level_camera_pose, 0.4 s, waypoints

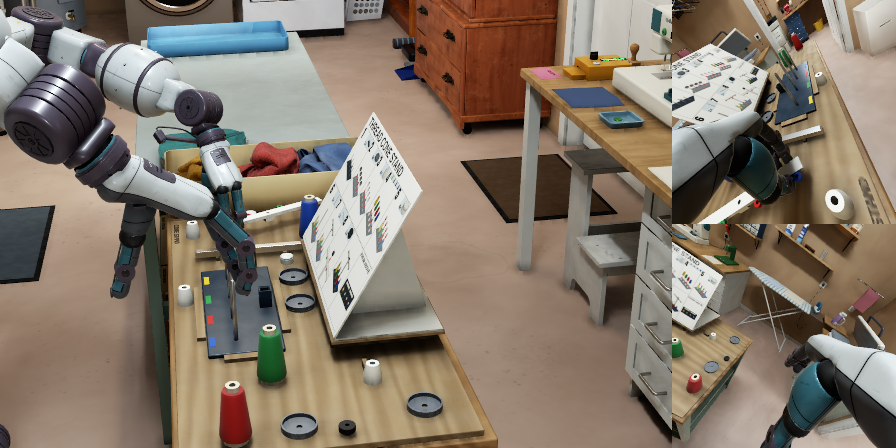R -195 567 1106, 0 100 0, 99 0 15, 119, tips 21 -14 152, 30 130 154, 6 130 155. L -252 913 2046, 6 100 3, -53 1 85, 16, tips 22 -38 153, 33 -74 154, 9 -74 154. Base. Camera 971, -1 41 91, 100 2 0
R451642526500600500599500515119t500500500i500500500m500500500 L437728762506600503447501585016t500500500i500500500m500500500 B500500500

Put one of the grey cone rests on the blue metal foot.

L437734762506600503448500585001t501484495i500507497m499508496
